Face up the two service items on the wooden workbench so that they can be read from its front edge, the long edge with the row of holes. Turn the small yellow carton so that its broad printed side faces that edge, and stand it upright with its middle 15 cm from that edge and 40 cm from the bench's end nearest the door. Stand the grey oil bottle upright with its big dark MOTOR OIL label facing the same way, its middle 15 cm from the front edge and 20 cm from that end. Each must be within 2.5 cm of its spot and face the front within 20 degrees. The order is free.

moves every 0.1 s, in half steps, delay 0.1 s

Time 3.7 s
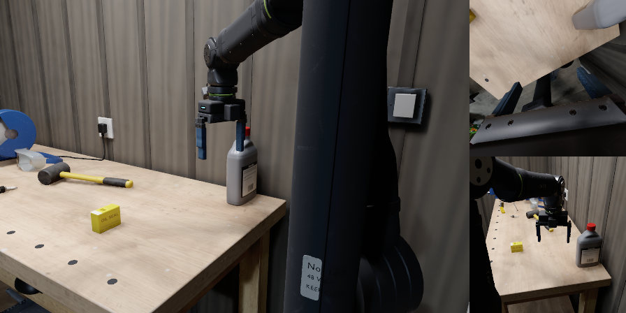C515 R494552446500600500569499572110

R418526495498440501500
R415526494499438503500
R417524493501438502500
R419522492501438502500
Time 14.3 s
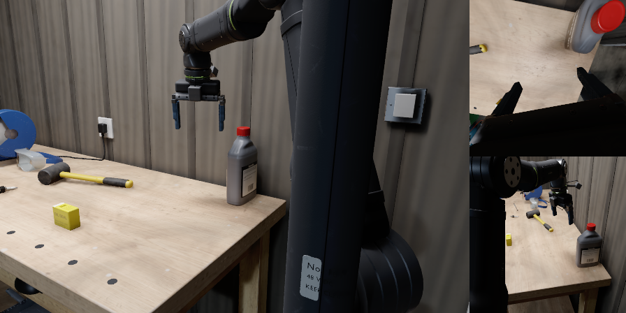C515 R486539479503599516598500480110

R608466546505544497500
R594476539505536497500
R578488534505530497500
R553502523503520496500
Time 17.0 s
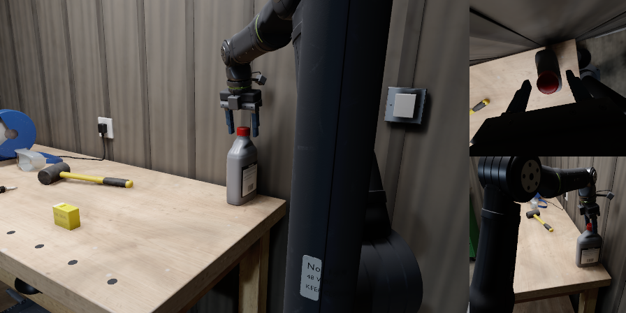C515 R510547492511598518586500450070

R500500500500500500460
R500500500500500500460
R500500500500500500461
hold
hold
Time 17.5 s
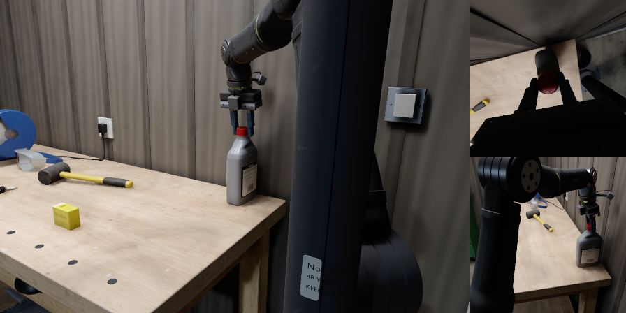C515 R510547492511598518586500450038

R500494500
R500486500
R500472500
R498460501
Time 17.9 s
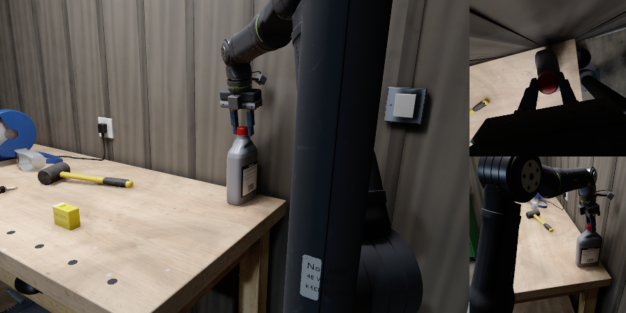C515 R510545492511598517586500450038

R499462498
R499466498
R500478500
R500488500
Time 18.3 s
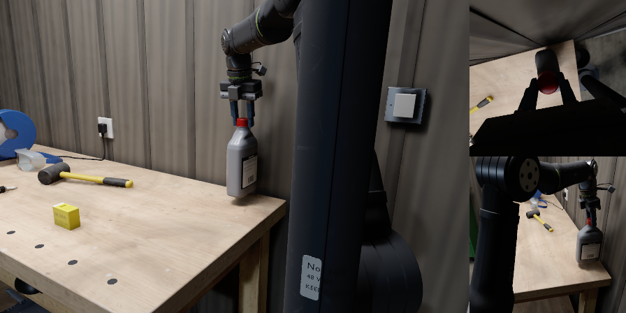C515 R510540491511598518586500450038

hold
hold
hold
R495488494502496499500
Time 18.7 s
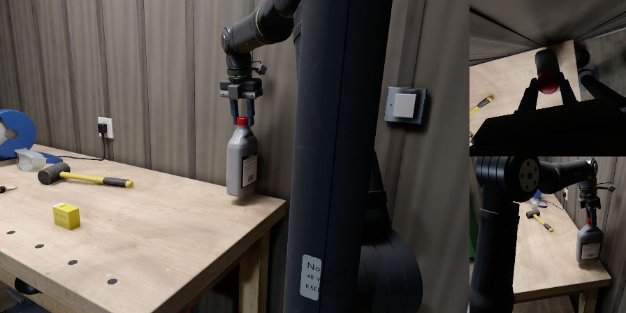C515 R510540492511598518586500450038

R486484485500490500500
R469482468500480500500
R455486453500472500500
R438488435500462500500
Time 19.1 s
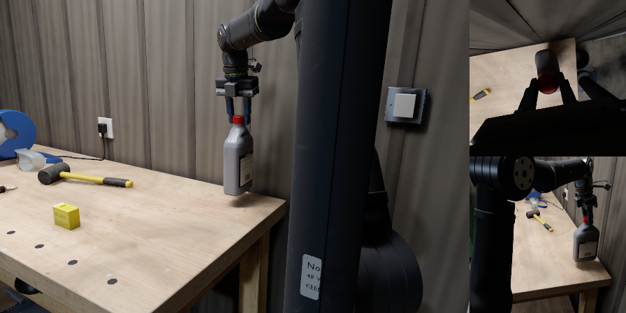C515 R505538486509598519592500461038

R426490420500452500500
R418492413498448501500
R416492407498446501500
R414494408498444501500
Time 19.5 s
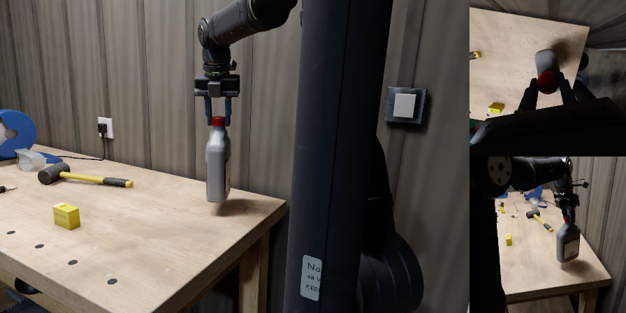C515 R488537469501598521600500496038

R413494406501444502500
R414494408501444502500
R414494408500444500500
R413494406498444501500
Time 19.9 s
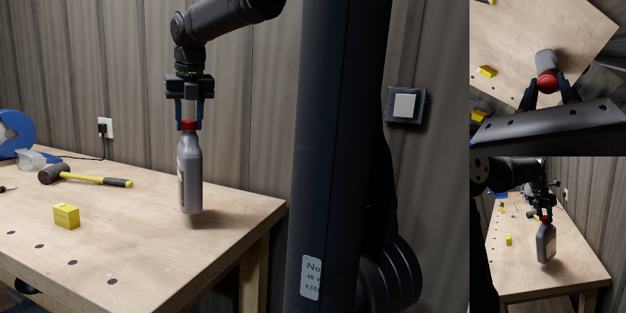C515 R473537452494598520595500531038

R413496406498446501500
R420494412500448500500
R422496415500450500500
R429502421498454501500
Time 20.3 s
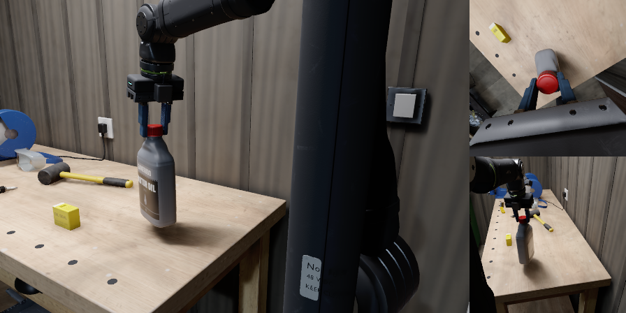C515 R453537432486598516574499568038

R438508430498458501500
R450516446500468500500
R460524459501476502500
R477530475500484500500
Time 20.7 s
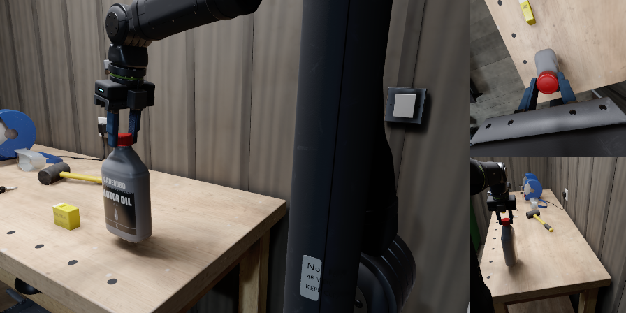C515 R442541420483598512555500584038

R489530487500492500500
R498524496500498500500
R499514498
hold
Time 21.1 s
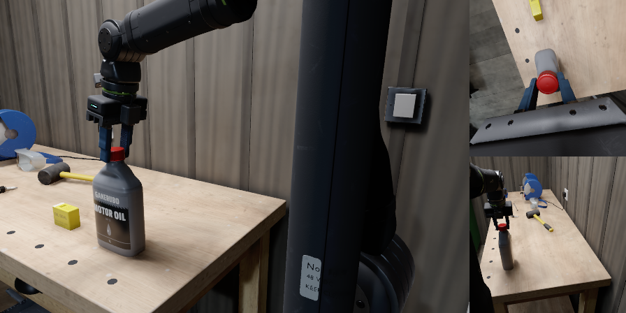C515 R441547418482598511552500586038

hold
R503500501
hold
R500494500
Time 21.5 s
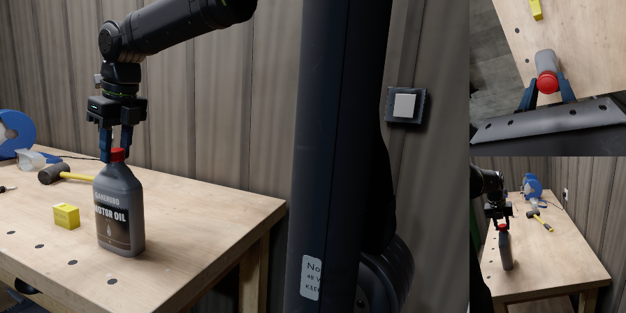C515 R441547418482598511552500586038

hold
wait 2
R500500500500500500528
hold
hold
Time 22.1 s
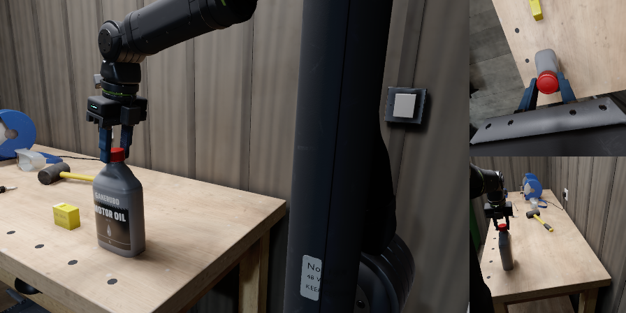C515 R441547418483598511552500586038

hold
hold
hold
hold
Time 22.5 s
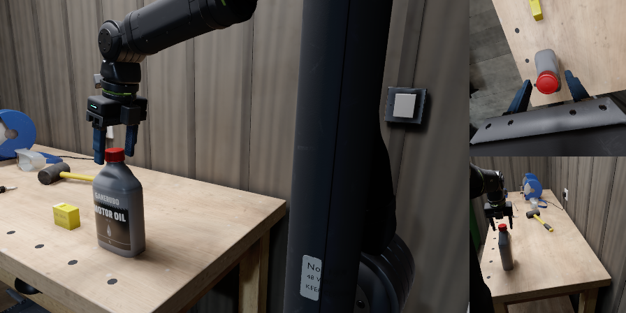C515 R441547418483598511552500586066

R502494499
R504484498
R505462497
R505438497
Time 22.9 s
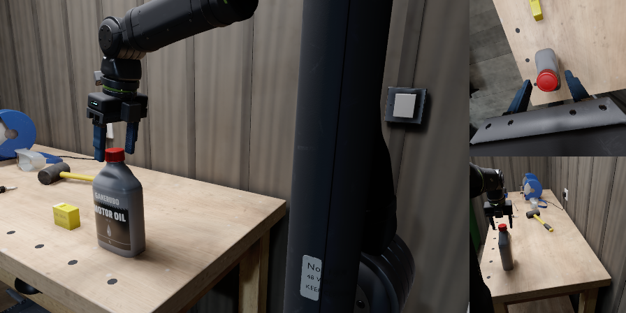C515 R441543418483598511552500586066

R507416497
R509410496
R508410494
R506420495
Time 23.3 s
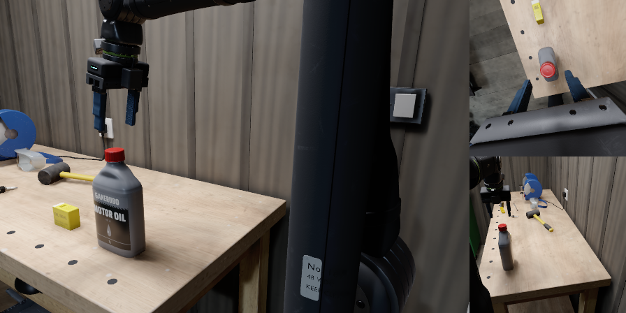C515 R443525417482598511552500586066

R505438497
R504458498
R502480499
hold
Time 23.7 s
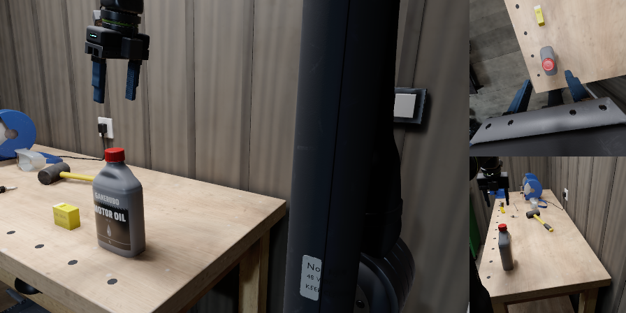C515 R444515416482598511552500586066

hold
hold
hold
hold
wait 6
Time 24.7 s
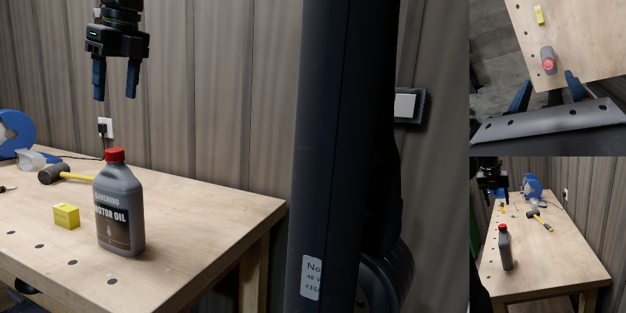C515 R444516416483598511552500586066

hold
hold
hold
hold
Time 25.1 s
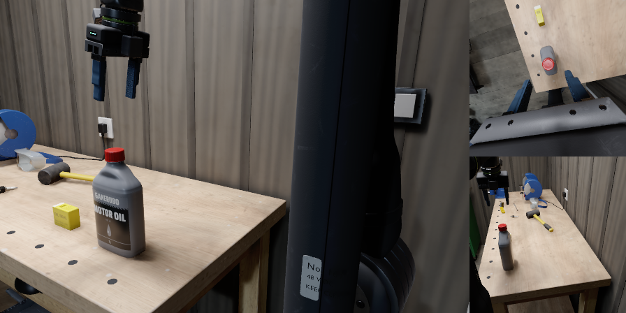C515 R444516416483598511552500586066

done
